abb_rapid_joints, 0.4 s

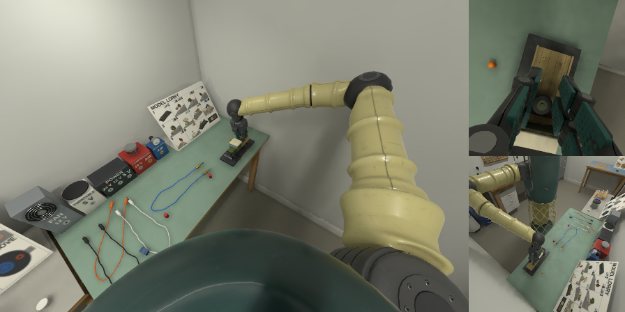R joints 101 39 62 98 79 73 109, 815 -228 858, 19 -22 -96, -74 -67 1, 25. Torso joints 643. Base. Camera 127 -19 1489, 64 -15 -75, -23 -97 0
MoveAbsJ [101.1,39.2,61.8,98.3,78.7,73.5,109.3], vmax, fine, tool0;
g_MoveTo 25.3;
Set_torso [642.9];
Set_base [0.0,0.0,0.0];

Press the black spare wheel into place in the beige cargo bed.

MoveAbsJ [100.9,38.9,61.8,98.2,78.5,73.3,109.6], vmax, fine, tool0;
g_MoveTo 17.6;
